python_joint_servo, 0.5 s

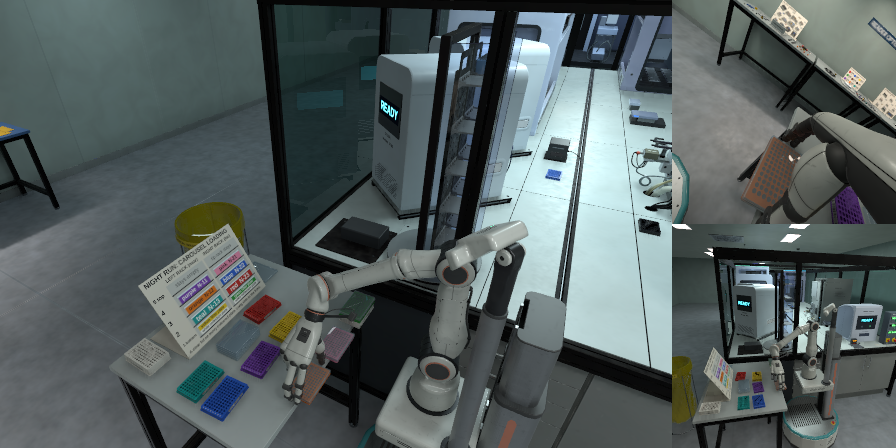R joints -12 -6 127 25 70 -120, 402 213 24, -1 1 -100, 1 100 1, 136, tips 21 -12 176, 34 146 177, 9 146 178, -14 58 86, -31 57 78. Torso joints 365. Base. Camera -73 867 1094, 42 -74 -53, -87 -49 -1
arm.servo_j([-0.203, -0.107, 2.221, 0.440, 1.216, -2.102])
arm.gripper.move(0.136)
arm.move_thumb(0.021, -0.012, 0.176)
arm.move_index(0.034, 0.146, 0.177)
arm.move_middle(0.009, 0.146, 0.178)
arm.move_ring(-0.014, 0.058, 0.086)
arm.move_little(-0.031, 0.057, 0.078)
torso.move(0.365)
base.move(0.000, 0.000, 0.000)

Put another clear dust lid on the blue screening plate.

arm.servo_j([-0.187, -0.153, 2.165, 0.370, 1.295, -2.041])
arm.move_thumb(0.021, -0.014, 0.176)
arm.move_index(0.034, 0.146, 0.178)
arm.move_middle(0.009, 0.147, 0.178)
arm.move_ring(-0.014, 0.058, 0.091)
arm.move_little(-0.031, 0.057, 0.081)
